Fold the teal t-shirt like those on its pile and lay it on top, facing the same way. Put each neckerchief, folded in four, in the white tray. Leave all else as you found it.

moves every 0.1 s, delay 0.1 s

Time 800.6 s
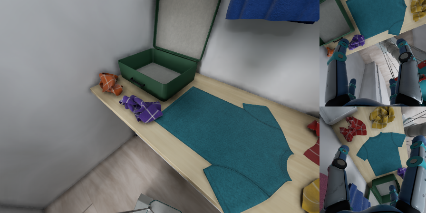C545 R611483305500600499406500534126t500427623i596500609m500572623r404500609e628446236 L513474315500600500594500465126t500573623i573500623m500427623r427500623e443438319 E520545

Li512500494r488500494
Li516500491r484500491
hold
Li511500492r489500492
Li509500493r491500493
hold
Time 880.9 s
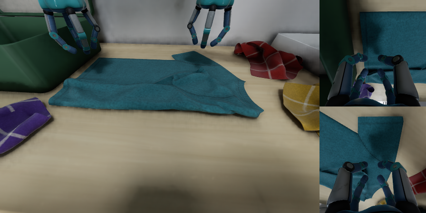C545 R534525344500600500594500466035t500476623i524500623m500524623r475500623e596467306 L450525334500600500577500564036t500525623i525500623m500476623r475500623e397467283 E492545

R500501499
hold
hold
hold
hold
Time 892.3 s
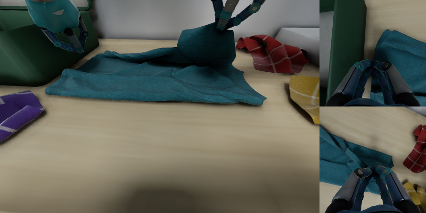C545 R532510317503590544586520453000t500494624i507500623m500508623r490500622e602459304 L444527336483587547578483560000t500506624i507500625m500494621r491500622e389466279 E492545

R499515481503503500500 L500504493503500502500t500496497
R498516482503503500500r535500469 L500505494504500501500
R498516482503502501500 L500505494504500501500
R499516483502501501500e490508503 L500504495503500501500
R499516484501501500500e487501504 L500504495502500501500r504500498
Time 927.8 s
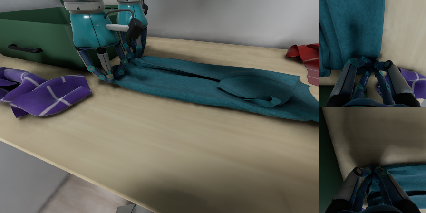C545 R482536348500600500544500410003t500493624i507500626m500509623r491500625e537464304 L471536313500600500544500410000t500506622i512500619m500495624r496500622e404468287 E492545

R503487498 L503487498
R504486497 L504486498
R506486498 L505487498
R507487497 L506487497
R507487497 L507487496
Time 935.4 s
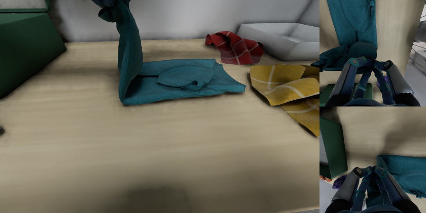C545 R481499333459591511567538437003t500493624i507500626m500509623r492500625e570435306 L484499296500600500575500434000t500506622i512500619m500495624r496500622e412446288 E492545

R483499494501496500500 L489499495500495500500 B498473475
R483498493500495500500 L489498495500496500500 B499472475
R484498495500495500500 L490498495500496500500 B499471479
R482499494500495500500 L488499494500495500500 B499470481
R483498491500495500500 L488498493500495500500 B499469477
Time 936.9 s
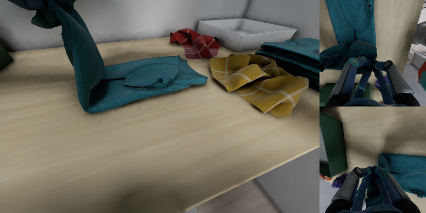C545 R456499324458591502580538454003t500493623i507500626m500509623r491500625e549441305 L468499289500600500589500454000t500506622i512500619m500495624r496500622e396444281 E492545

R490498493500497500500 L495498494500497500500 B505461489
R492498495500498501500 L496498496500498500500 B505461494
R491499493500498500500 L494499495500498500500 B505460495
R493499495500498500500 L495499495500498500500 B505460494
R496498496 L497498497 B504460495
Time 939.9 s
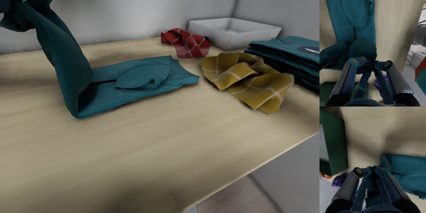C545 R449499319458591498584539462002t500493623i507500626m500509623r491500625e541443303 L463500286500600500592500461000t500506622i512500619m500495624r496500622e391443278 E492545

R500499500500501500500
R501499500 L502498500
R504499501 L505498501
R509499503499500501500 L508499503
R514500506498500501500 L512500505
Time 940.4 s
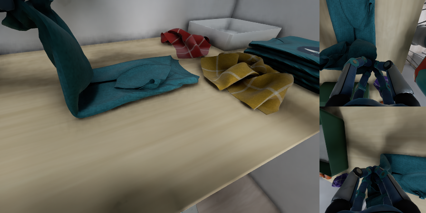C545 R449499320458591499584539461002t500493623i507500626m500509623r491500625e542443303 L464499286500600500592500461000t500506622i512500619m500495624r496500622e392443278 E492545

R517500507498499501500 L516500507
R519501508498499501500 L518501508
R521502508498500501500 L520502509
R521502509497500501500 L521503509
R521503509497499501500 L520503508
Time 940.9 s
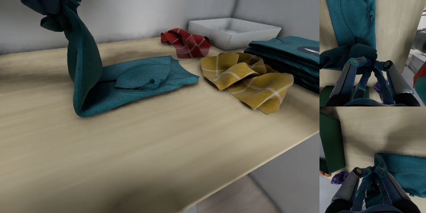C545 R459501324456590495583539460002t500493623i507500626m500509623r491500625e552445307 L472501290500600499592500461000t500506622i512500619m500495624r496500622e400444283 E492545

R521504509498499501500 L519503508
R521504508498500501500 L520504508501501500500
R521504508498500501500m500464467 L520505508
R520505508498500501500 L519505508
R520506508498499502500 L519506508
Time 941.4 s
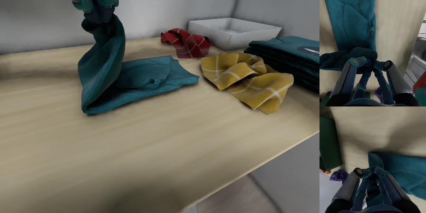C545 R470503329454588491582539459000t500495623i506500626m500509622r492500625e563448309 L483503295500600500592500460000t500506622i512500619m500495624r496500622e411446288 E492545

R520507508 L520507508
R520508508499500501500 L520508508
R519509508498500501500 L519509507
R520510508498500502500 L519510507
R520511508 L519510507
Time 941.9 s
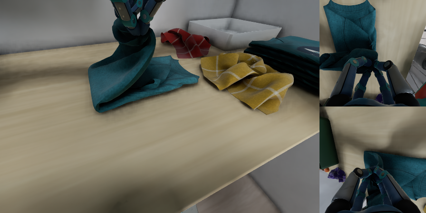C545 R481508334452587487582539458000t500495623i506500626m500509622r492500625e572453310 L494508300500600500592500461000t500506622i512500619m500495624r496500622e423450291 E492545

R519511507499500501500 L518511507
R518511507498499501500 L517511507
R518511507498499502500 L518511507
R519512507498500502500 L518511507
R519512507498500501500 L518512506
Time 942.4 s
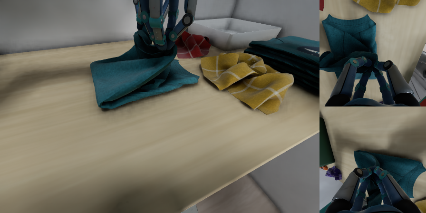C545 R491515338449585484581541458000t500495623i506500626m500509622r492500625e581459310 L504515304500600500592500461000t500506622i512500619m500495624r496500622e433454292 E492545

R517512507498499501500 L517513506
R516513507497499501500 L516514506
R516514507497500501500 L516514506
R515515506 L515514506
R514515505499500501500 L513515505
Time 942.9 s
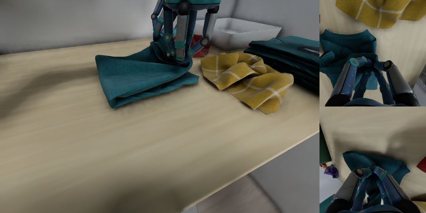C545 R501523342447583480580540456000t500495623i506500626m500509622r492500625e586466309 L514523308500600500592500460000t500506622i512500619m500495624r496500622e444460292 E492545

R512514504 L511515504
R510513503 L510514503
R507510502 L507511502
R504506501 L505508501
R502502500
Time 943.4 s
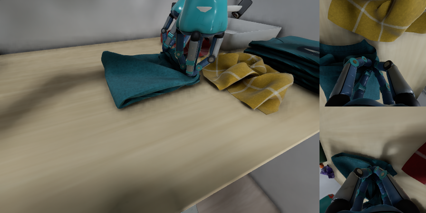C545 R507531344447582479580541456000t500495623i506500626m500509622r492500625e588471308 L520531310500600500592500460000t500506622i512500619m500495624r496500622e451465290 E492545

hold
hold
hold
hold
hold
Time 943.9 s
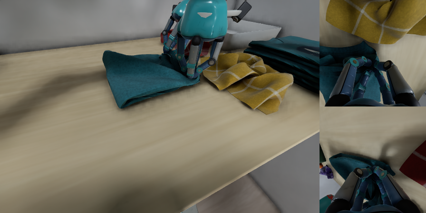C545 R507532345447582479580541456000t500495623i506500626m500509622r492500625e588472308 L520532311500600500592500460000t500506622i512500619m500495624r496500622e452466290 E492545

Rt500526479i458500459m500464468r540500461 Li472500478m500536464r535500466
Rt500519485i466500470m500471477r532500472 Lt500481486i478500485m500528474r527500476
Rt500502496i489500489m500490493r511500490 Lt500497496i492500497m500507491r506500493
Rt500487500i511500497m500508500r491500498 Lt500511500i505500503m500489499r488500500
Rt500484501i515500498m500511501r488500499 Lt500513501i508500504m500485500r485500501
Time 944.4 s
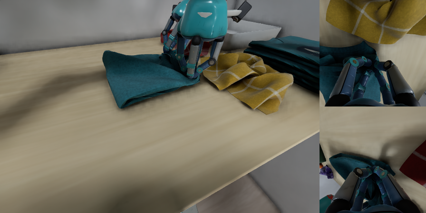C545 R507532345447582479580541456001t500495622i506500626m500510622r492500624e588472308 L520532311500600500592500460000t500507622i512500619m500494623r495500622e452466290 E492545

Rt500484502i516500498m500512502r487500499 Lt500514501i509500504m500485501
Rt500494501i509500500m500507501r492500500 Lt500506501i506500502m500491501
Ri503500500m500502500r497500500 Li502500501m500497501
Rr500500501 Lt500499500
Rt500501500 Lt500499500i499500500m500501500
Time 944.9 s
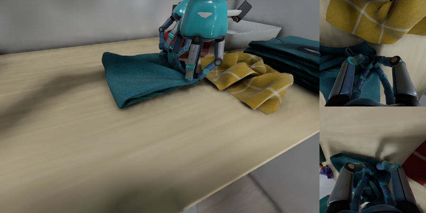C545 R507532345447582479580541456028t500479623i521500623m500520623r480500622e588472308 L520532311500600500592500460028t500521623i521500624m500479623r481500623e452466290 E492545

Ri499500500
hold
hold
R503494500 L501494500
R506489501t500495500i505500500m500504500r495500500 L503488500t500504500i504500499m500496500r495500500
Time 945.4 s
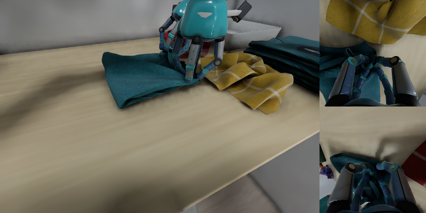C545 R507532345447582479580541456027t500480623i520500623m500520623r480500623e588472308 L520532311500600500592500460026t500520623i520500624m500480623r480500623e452466290 E492545

R506483502501500499500t500491500i509500500m500508500r491500500 L503482500t500509500i509500499m500491500r491500500
R505481501501500498500 L502479500i508500500
R501479499502500496500 L499477499
R498478498504500494500e497476501 L496477497
R494477496505500493500 L493477496
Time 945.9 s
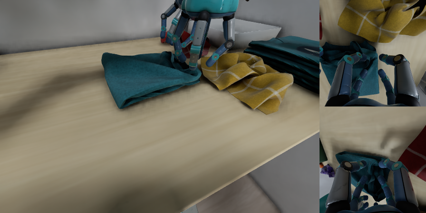C545 R510524346449584480581539456042t500472623i528500623m500527623r472500623e590466308 L521524311500600500592500460043t500528623i528500623m500472623r472500623e452461290 E492545

R491478494505501493500 L490477494
R487480492504501492500 L486479492
R484480491504500492500 L483480490
R479480489504500493500 L479481489
R476482487505500493500 L476483487
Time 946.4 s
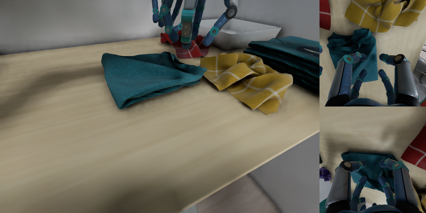C545 R504513343462592488586531459044t500471623i529500623m500528623r471500623e585454309 L514512308500600500592500460044t500529623i528500623m500471623r472500623e444454291 E492545

R472483485505500493500 L472484485
R467484483504501493500 L469486484
R465487482504501493500 L468489484
R466489483504500494500 L469491484
R472492486503500496500 L475493486
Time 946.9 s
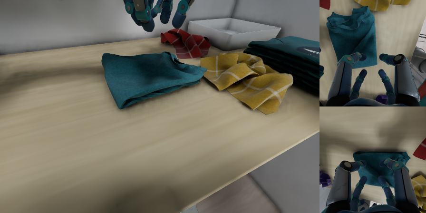C545 R488505335474597496589522460044t500471623i529500623m500528623r471500623e568444309 L499505300500600501592500460044t500529623i528500623m500471623r471500623e427449291 E492545

R480494489502500497500 L482495490
R489496494 L491497495
L497499498
L500499499
hold
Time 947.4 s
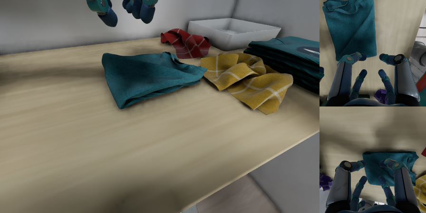C545 R479503331479598499590519461044t500471623i529500623m500528623r471500623e558441307 L490503296500600500592500460044t500529623i528500623m500471623r471500623e418447290 E492545

R500499498 L500499499i499500500m500501500r501500500
R496501497500500499500 L499502498t500496499i493500498m500506498r506500498
R492504497500500498500 L498506497t500499500i499500500m500501500r501500500
R487506495500500496500 L496510496i501500500
R484509494501500495500 L495513494
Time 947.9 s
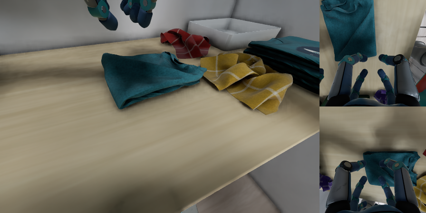C545 R477504330480598499590518461044t500471623i529500623m500528623r471500623e556442307 L490505296500600500592500460039t500527623i525500622m500474622r475500622e417448290 E492545

R482512493501500495500 L494515493
R482513493500500494500 L494517494
R484514494500501494500 L495518495
R486516495501500494500 L496519495e497507501
R490517496501500494500 L498518496e498507500
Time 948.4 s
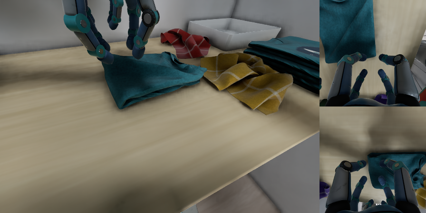C545 R468512327491600499592508461044t500471623i529500623m500528623r471500623e541446304 L487514293500600500592500460041t500528623i527500623m500473623r473500623e414453290 E492545

R493517497501500495500 L499518498
R496517498500500496500 L499519499
R499518498500500497500 L500519499
R500519499 L500519499
R500520500 L500519499
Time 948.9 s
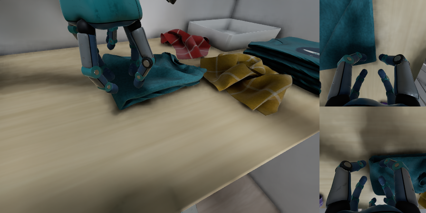C545 R465522326500600500592500461044t500471623i529500623m500528623r471500623e531454300 L486526292500600500592500460041t500528623i527500623m500473623r473500623e414459290 E492545

R500519500 L500518499
R500517499 L500515500
R500513499 L500512499
R500509499 L500508499
R500504499
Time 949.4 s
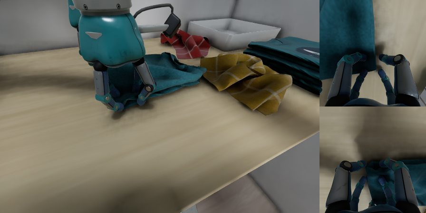C545 R465533326500600500592500461044t500471623i529500623m500528623r471500623e530460300 L486535292500600500592500460041t500528623i527500623m500473623r473500623e415465290 E492545

L500501499
Li501500501
hold
Lm500498501
Li502500501
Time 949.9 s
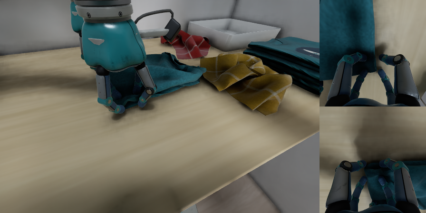C545 R465534326500600500592500461044t500471623i529500623m500528623r471500623e530461300 L486536292500600500592500460041t500528623i527500623m500473623r473500623e415466291 E492545

hold
R500499500 Lm500498501
R500501500 L499501500
R500503499 Lm500497501
R500503499 L499501500i503500501
R500502499 L499502500
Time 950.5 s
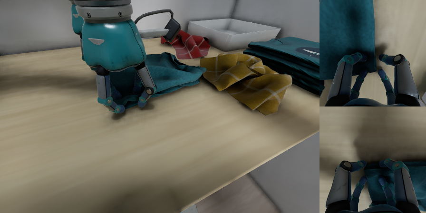C545 R465535326500600500592500461043t500471623i529500623m500528623r471500623e529461300 L486536293500600501592500460041t500528623i527500623m500473623r473500623e415466291 E492545

hold
Rm500501500 L499501500
Li504500501
R501499500m500501501 Lm500496501
Rt500505500i496500500m500496500r505500500 Lt500495500i497500501m500503501r505500500
L499501501m500504500
R500499499t500505500i496500500m500495500r505500500 Lt500495500i496500500m500504500r505500500
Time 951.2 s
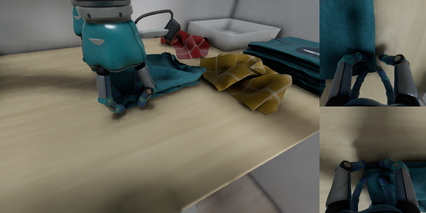C545 R465536326500600500592500461042t500472623i528500623m500528623r472500623e529462300 L486536293500600501592500460039t500527623i526500623m500474623r474500623e415466291 E492545

R501499499t500505500i496500500m500496500r505500500 L499501501t500495500i495500500m500505500r505500500
R501499499t500505500i496500500m500495500r506500500 Lt500495500r505500500
Rt500505500i496500500m500495500r506500500 L499501501t500495500i496500500m500504500r505500500
R500499499t500505500i496500500m500495500r506500499 Lt500495500i496500500m500505500r505500500
R501499499t500505500i496500500m500495500r506500499 L499501501t500495500i496500500m500505500r506500500
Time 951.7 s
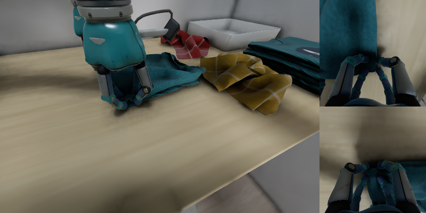C545 R465536326500600500592500461028t500481623i522500623m500522623r479500624e530462300 L486536294500600501592500460026t500518623i521500623m500478623r480500623e415466291 E492545

R501499499t500505500i496500500m500494500r506500500 L499501501t500495500i496500501m500505500r506500500
R501499499t500505500i496500500m500494500r505500500 L499501501t500495500i496500500m500506500r506500499
R501499499t500505500i495500500m500494499r506500499 L499501501t500495500i495500500m500506500r507500499
R501499499t500505500i495500500m500493499r508500499 Lt500495500i495500500m500507499r507500499
R501499499t500506500i495500500m500493499 L500502501t500494499i495500500m500502499
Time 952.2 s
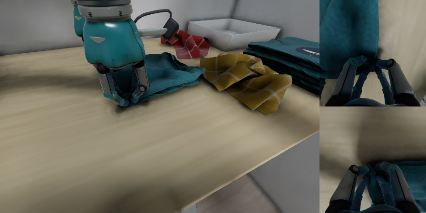C545 R466536326500600500592500461016t500487623i517500623m500517624r484500624e531461301 L485536294500600500592500460016t500512624i516500623m500482624r487500624e415466291 E492545

Rt500506500i495500500r508500499 L500502502t500494499i494500500r507500499
R501499499t500507499i494500500m500493499r509500498 Lt500494499i494500499r507500499
Rt500507499i493500500m500492499r505500498 Lt500494499i498500499r507500499
Rt500507499i492500499m500491499 Lt500498499i499500499r509500501
R500500500t500503498i491500498m500495497 L499502500r510500500
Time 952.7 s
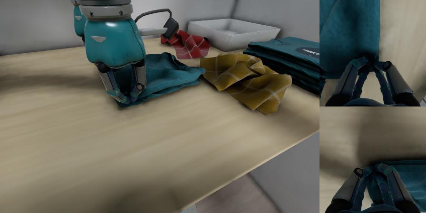C545 R466536325500600500592500461008t500493625i513500625m500514625r487500626e531461301 L485536295500600500592500460012t500508625i513500624m500482624r491500625e415466291 E492545

Rt500507496i491500496m500489495r510500496 Lt500495497i494500498m500505498r512500497
Rt500519488i475500484m500473483r526500485 Lt500483490i478500488m500521489r524500481
Rt500528480i463500470m500462470r538500471 Lt500474482i466500475m500533477r535500465
Rt500532474i459500461m500458461r542500462 Lt500471477i462500467m500536471r538500456
Rm500459462 Lt500472477r538500458
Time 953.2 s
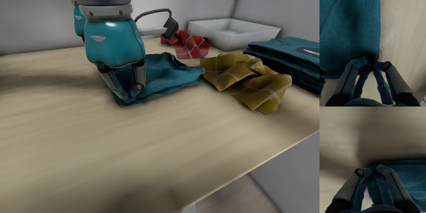C545 R466536326500600500592500461004t500494625i510500625m500511625r489500625e531461301 L485536295500600500592500460005t500505623i513500623m500487622r496500626e415466291 E492545

Ri460500462 Lm500533474r538500460
hold
R500499500 L499500499
R501497500 L500498499
R501494500 L500495500
R502491500 L501491500
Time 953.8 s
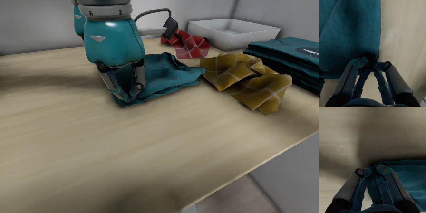C545 R466535326500600500592500461003t500494625i510500625m500510625r489500624e531461301 L485536295500600500592500461004t500505623i512500623m500487621r496500625e415466290 E492545

R502488500 L501488500
R502485500 L502486500
R503485501 L502485500
R505485501 L502484499
R505485501 L502484500
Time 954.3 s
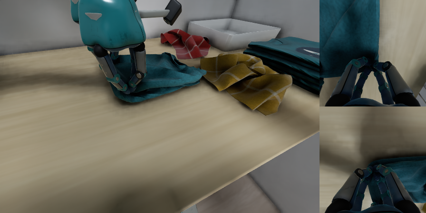C545 R467529326500600500592500461003t500494625i510500625m500510625r489500624e533457302 L486530296500600500592500461004t500505623i512500623m500488621r496500625e415462291 E492545

R505485502 L502485500
R505486502 L502485500
R505487502 L502486500
R505489501 L502488499
R504491501 L502490499
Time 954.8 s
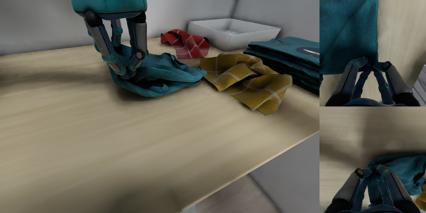C545 R470522328500600500592500461003t500494625i510500625m500510625r489500624e537452303 L487523296500600500592500460004t500505623i512500623m500488621r496500625e415458290 E492545

R503493501 L501493500
L501496500
hold
hold
hold
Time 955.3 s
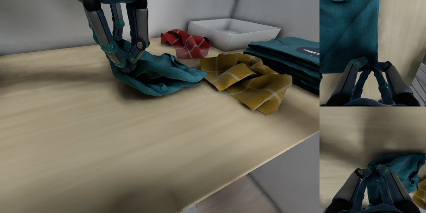C545 R471520328500600500592500461003t500494625i510500625m500510625r489500624e538450303 L488520296500600500592500460004t500505623i512500623m500488621r496500625e416457290 E492545

hold
hold
hold
hold
hold
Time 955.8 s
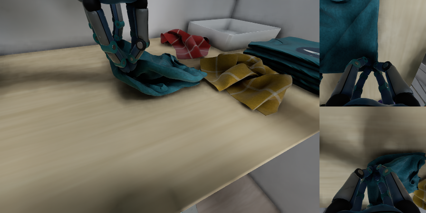C545 R471520328500600500592500461003t500494625i510500625m500510625r489500624e538451303 L488520296500600500592500460004t500505623i512500623m500488621r496500625e416457290 E492545

hold
hold
hold
hold
hold
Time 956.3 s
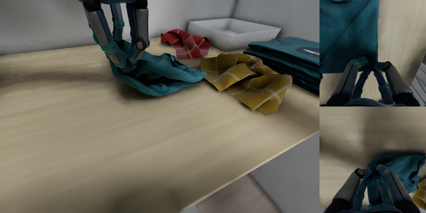C545 R471520328500600500592500461003t500494625i510500625m500510625r489500624e538451303 L488520296500600500592500460004t500505623i512500623m500488621r496500625e416457290 E492545

hold
R500496499 L500496499
R500490499e501493499 L500491499e500495500
R501483499e501487499 L500483499e500489499
R501477499e501483499 L500477499e500484498
